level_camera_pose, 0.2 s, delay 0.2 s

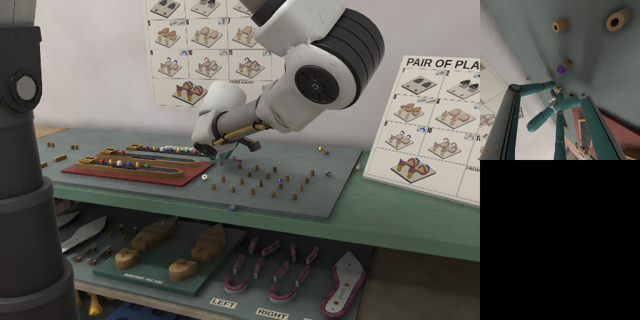R -63 345 1104, -9 63 77, -83 38 -40, 40, tips 0 -18 200, -38 -22 123, -15 9 200. Base. Camera 361, -1 30 95, 100 3 0
R484586526491563577417538460040t500500500i500500500m500500500 B500500500

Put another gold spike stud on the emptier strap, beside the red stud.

R485582526492580560419530449040
